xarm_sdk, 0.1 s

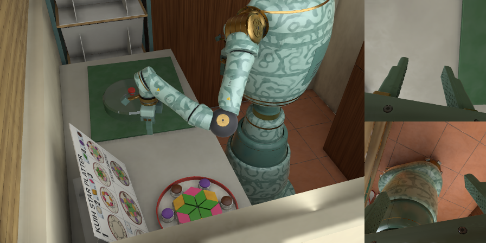R 294 -175 -7, 0 1 -100, 0 -100 -1, 110. L 263 500 119, -1 0 -100, 48 -88 -1, 50. Base. Camera -381 1249 1034, 41 -61 -67, -83 -56 0
right.set_servo_cartesian([293.6, -174.9, -7.3, -179.3, -0.2, -0.1])
right.set_gripper_position(850)
left.set_servo_cartesian([262.6, 500.1, 118.9, -179.7, 0.2, 28.7])
left.set_gripper_position(384)
base.move(0.0, 0.0, 0.0)

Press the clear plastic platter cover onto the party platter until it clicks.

right.set_servo_cartesian([293.6, -174.9, -7.4, -179.3, -0.2, -0.1])
left.set_servo_cartesian([307.0, 468.6, 126.5, -180.2, 0.1, 21.2])
